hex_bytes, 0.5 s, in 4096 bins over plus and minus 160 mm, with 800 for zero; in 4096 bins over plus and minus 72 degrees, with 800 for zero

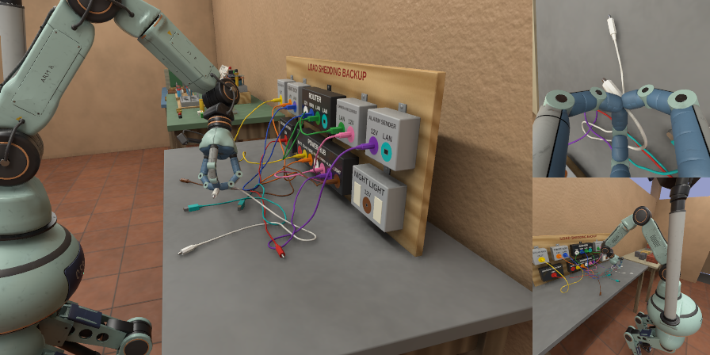R -131 330 803, -3 78 -63, 11 63 77, 2, tips 0 -6 131, 8 4 134, -10 4 134. Base. Camera 424, -1 35 93, 100 4 0

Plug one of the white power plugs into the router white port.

66A9705F1836604597FFF800800800800800800800800800800800800
